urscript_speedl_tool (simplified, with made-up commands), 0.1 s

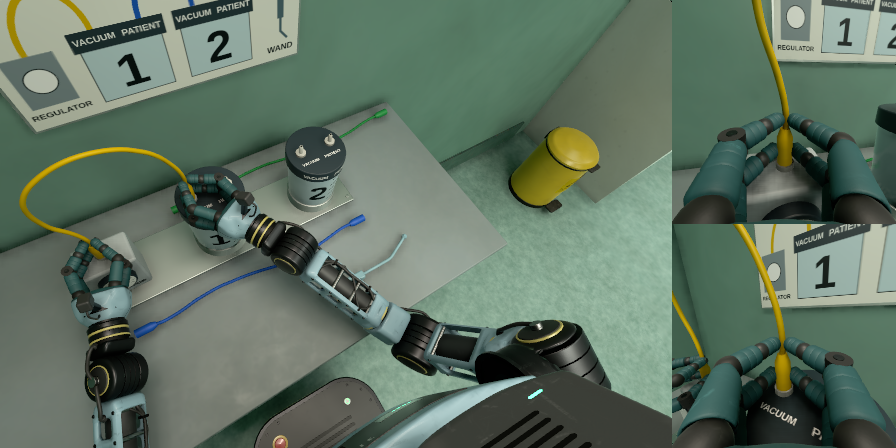R -185 610 380, -88 -11 46, 46 4 89, 2, tips 19 -11 132, 19 7 130, -19 12 130, -19 -14 131. L -343 666 272, -38 -11 92, 92 2 38, 2, tips 19 11 131, 19 -7 132, -19 -12 130, -19 14 130. Base. Camera 831, 12 88 47, 99 -13 0

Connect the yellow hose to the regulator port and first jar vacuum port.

right: speedl(in_tool([0.019, 0.001, 0.009, 0.00, 0.00, 0.00]), a=5)
right: rq_move(255)
right: set_thumb([0.000, 0.000, 0.000])
right: set_index([0.000, 0.000, 0.000])
right: set_middle([0.000, 0.000, 0.000])
right: set_ring([0.000, 0.000, 0.000])
left: speedl(in_tool([0.020, -0.002, 0.007, 0.00, 0.00, 0.00]), a=5)
left: rq_move(255)
left: set_thumb([0.000, 0.000, 0.000])
left: set_index([0.000, 0.000, 0.000])
left: set_middle([0.000, 0.000, 0.000])
left: set_ring([0.000, 0.000, 0.000])
set_base([0.000, 0.000, 0.00])
